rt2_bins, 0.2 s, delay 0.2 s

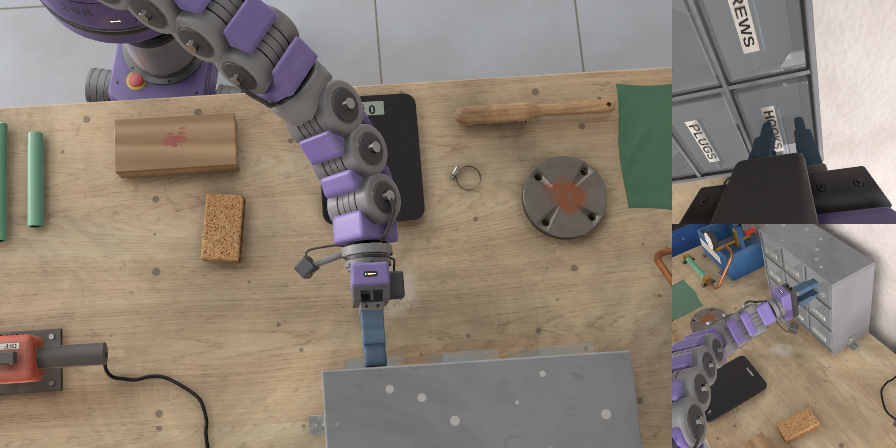R 688 548 1152, 98 20 0, 0 -1 100, 28. Camera 741 498 2342, -19 -2 -98, -13 99 0

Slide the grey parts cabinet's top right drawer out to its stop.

0 128 128 128 128 128 128 255
